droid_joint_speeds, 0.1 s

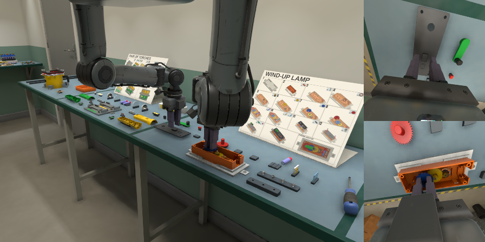R joints -2 0 -47 90 30 -87 18, 313 4 856, 0 0 -100, 0 -100 0, 13. L joints -5 2 8 91 -34 -85 -64, 388 270 845, 0 0 -100, 100 0 0, 28. Torso joints 608. Base. Camera -362 -514 1245, 67 66 -34, 70 -71 0

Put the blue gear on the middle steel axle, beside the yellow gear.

[-0.02, -0.03, 0.04, -0.06, -0.02, 0.06, -0.01, 1.00, 0.00, 0.00, 0.00, 0.00, 0.00, 0.00, 0.00, 0.70, 0.000, 0.000, 0.000, 0.00]
